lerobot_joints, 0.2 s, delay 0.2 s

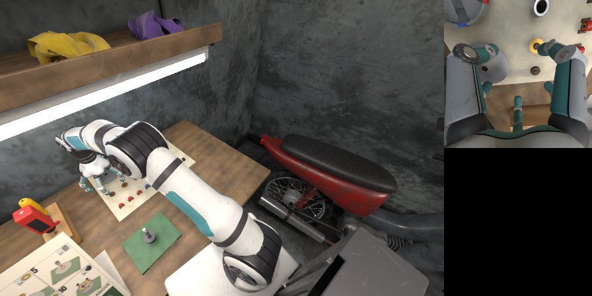R joints -24 49 66 0 65 -108, 676 273 62, -1 0 -100, -66 75 0, 111, tips 0 -63 146, 61 -20 147, 38 52 147, -37 52 147, -60 -20 147. Torso joints 632. Base. Camera 8 140 730, 56 -43 -71, -61 -79 0
{"j1.pos": -23.8, "j2.pos": 48.8, "j3.pos": 66.5, "j4.pos": 0.1, "j5.pos": 65.2, "j6.pos": -107.6, "grip.pos": 70, "thumb_x.pos": 0.0, "thumb_y.pos": -63.5, "thumb_z.pos": 146.4, "index_x.pos": 60.6, "index_y.pos": -19.8, "index_z.pos": 146.6, "middle_x.pos": 37.7, "middle_y.pos": 51.7, "middle_z.pos": 146.6, "ring_x.pos": -37.3, "ring_y.pos": 51.5, "ring_z.pos": 146.7, "little_x.pos": -60.3, "little_y.pos": -19.9, "little_z.pos": 146.5, "t1.pos": 632.4, "forward.pos": 0.0, "left.pos": 0.0, "turn_left.pos": 0.0}

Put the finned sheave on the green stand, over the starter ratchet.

{"j1.pos": -21.6, "j2.pos": 62.8, "j3.pos": 41.3, "j4.pos": 0.0, "j5.pos": 75.8, "j6.pos": -109.7, "grip.pos": 71, "thumb_x.pos": 0.0, "thumb_y.pos": -63.3, "thumb_z.pos": 146.3, "index_x.pos": 61.1, "index_y.pos": -20.1, "index_z.pos": 146.6, "middle_x.pos": 38.0, "middle_y.pos": 52.0, "middle_z.pos": 146.6, "ring_x.pos": -37.6, "ring_y.pos": 51.8, "ring_z.pos": 146.6, "little_x.pos": -60.7, "little_y.pos": -20.0, "little_z.pos": 146.5, "t1.pos": 632.4, "forward.pos": 0.0, "left.pos": 0.1, "turn_left.pos": 0.0}
